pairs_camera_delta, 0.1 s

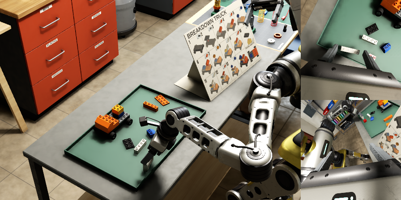R 419 -303 1687, -38 87 -32, -70 -5 71, 110. L -4 179 1508, -43 60 68, 34 -59 74, 77. Base. Camera 1989, -1 -78 -62

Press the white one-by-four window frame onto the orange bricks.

R: position x=+0 y=+0 z=+0 | L: position x=-4 y=+15 z=+14 rotation rx=+0.0 ry=+1.0 rz=+0.2 | base forward=+0 left=+0 turn_left=+0.0
